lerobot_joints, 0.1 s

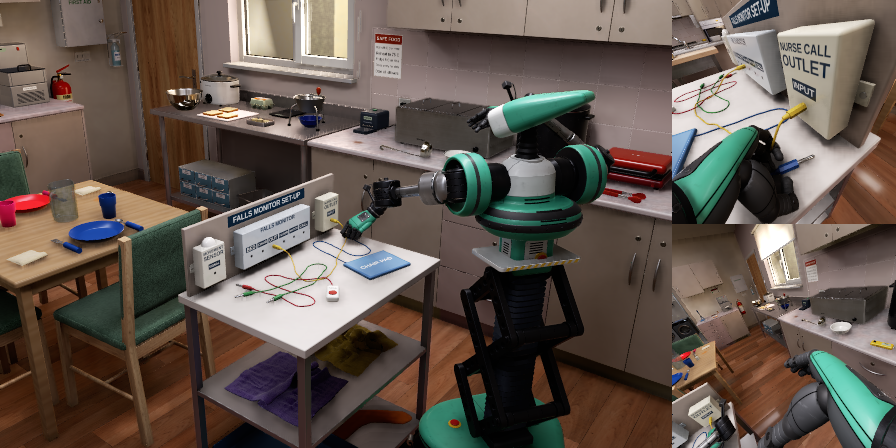R joints 80 49 -42 122 -114 75 -83, 487 -59 459, 22 76 -61, 97 -25 4, 96, tips 15 -12 123, 21 106 124, 4 106 125, -13 107 122, -28 104 102. L joints 73 35 -92 60 41 -88 156, 606 385 7, 39 16 -91, 37 -93 -1, 14, tips 17 -27 107, 18 -67 107, 6 -44 74, -10 -40 66, -22 -39 60. Torso joints 290. Base. Camera -1655 1120 998, 89 -27 -37, -28 -96 1
{"right_j1.pos": 80.5, "right_j2.pos": 49.4, "right_j3.pos": -41.8, "right_j4.pos": 121.9, "right_j5.pos": -114.4, "right_j6.pos": 75.2, "right_j7.pos": -82.9, "right_grip.pos": 100, "right_thumb_x.pos": 14.9, "right_thumb_y.pos": -12.1, "right_thumb_z.pos": 123.1, "right_index_x.pos": 21.1, "right_index_y.pos": 105.7, "right_index_z.pos": 124.2, "right_middle_x.pos": 3.9, "right_middle_y.pos": 106.3, "right_middle_z.pos": 125.3, "right_ring_x.pos": -12.5, "right_ring_y.pos": 106.7, "right_ring_z.pos": 121.6, "right_little_x.pos": -28.1, "right_little_y.pos": 104.4, "right_little_z.pos": 102.2, "left_j1.pos": 73.2, "left_j2.pos": 35.2, "left_j3.pos": -91.7, "left_j4.pos": 60.4, "left_j5.pos": 40.5, "left_j6.pos": -87.9, "left_j7.pos": 155.7, "left_grip.pos": 14, "left_thumb_x.pos": 17.2, "left_thumb_y.pos": -26.7, "left_thumb_z.pos": 106.9, "left_index_x.pos": 17.5, "left_index_y.pos": -66.7, "left_index_z.pos": 107.1, "left_middle_x.pos": 6.4, "left_middle_y.pos": -43.8, "left_middle_z.pos": 74.0, "left_ring_x.pos": -9.7, "left_ring_y.pos": -39.9, "left_ring_z.pos": 66.2, "left_little_x.pos": -21.6, "left_little_y.pos": -39.3, "left_little_z.pos": 59.5, "t1.pos": 290.0, "forward.pos": 0.0, "left.pos": 0.0, "turn_left.pos": 0.0}

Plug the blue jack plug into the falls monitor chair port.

{"right_j1.pos": 80.4, "right_j2.pos": 49.4, "right_j3.pos": -41.8, "right_j4.pos": 121.9, "right_j5.pos": -114.4, "right_j6.pos": 75.2, "right_j7.pos": -82.9, "right_grip.pos": 100, "right_thumb_x.pos": 14.9, "right_thumb_y.pos": -12.0, "right_thumb_z.pos": 123.1, "right_index_x.pos": 21.1, "right_index_y.pos": 105.6, "right_index_z.pos": 124.3, "right_middle_x.pos": 3.9, "right_middle_y.pos": 106.3, "right_middle_z.pos": 125.3, "right_ring_x.pos": -12.6, "right_ring_y.pos": 106.7, "right_ring_z.pos": 121.6, "right_little_x.pos": -28.1, "right_little_y.pos": 104.3, "right_little_z.pos": 102.2, "left_j1.pos": 73.5, "left_j2.pos": 35.8, "left_j3.pos": -91.5, "left_j4.pos": 61.3, "left_j5.pos": 40.7, "left_j6.pos": -88.3, "left_j7.pos": 155.5, "left_grip.pos": 13, "left_thumb_x.pos": 17.8, "left_thumb_y.pos": -27.0, "left_thumb_z.pos": 107.1, "left_index_x.pos": 17.3, "left_index_y.pos": -66.4, "left_index_z.pos": 107.6, "left_middle_x.pos": 6.4, "left_middle_y.pos": -42.8, "left_middle_z.pos": 75.0, "left_ring_x.pos": -9.7, "left_ring_y.pos": -39.9, "left_ring_z.pos": 66.2, "left_little_x.pos": -21.4, "left_little_y.pos": -39.3, "left_little_z.pos": 59.6, "t1.pos": 289.9, "forward.pos": -0.1, "left.pos": -0.1, "turn_left.pos": 0.0}
